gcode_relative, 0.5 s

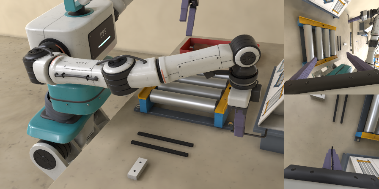R 636 -223 143, 0 13 -99, 9 99 13, 4. L 385 245 265, 0 -70 -71, 0 -71 70, 128. Base. Camera 677 -1054 755, -31 80 -51, 95 32 -8

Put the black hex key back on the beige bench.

T1 G91 G1 X6.1 Y-9.5 Z-49.8 A-6.4 B0.7 C-31.4 S0.0
